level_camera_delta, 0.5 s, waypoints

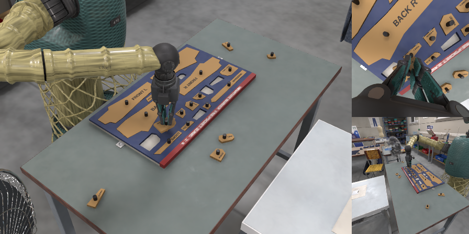R -35 926 934, 1 100 0, 99 -1 -13, 11. Base. Camera 996, 0 71 71, 100 1 0

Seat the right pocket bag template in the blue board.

R448523459499467501489 B500500500
